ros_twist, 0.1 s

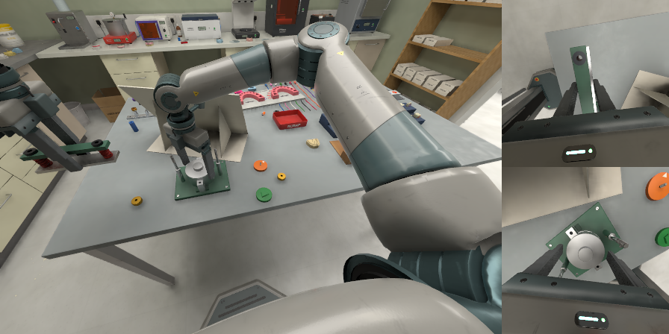R 557 28 68, 0 0 -100, -76 -65 0, 110. L 550 298 200, 0 0 -100, 100 -8 0, 40. Camera 132 -23 501, 64 -21 -74, -31 -95 0

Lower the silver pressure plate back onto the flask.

right_twist: {linear: {x: -0.003, y: -0.009, z: 0.201}, angular: {x: 0.00, y: 0.00, z: 0.00}}
right_gripper: {position: 0.110}
left_twist: {linear: {x: 0.000, y: -0.063, z: 0.000}, angular: {x: 0.00, y: 0.00, z: 0.00}}
left_gripper: {position: 0.030}
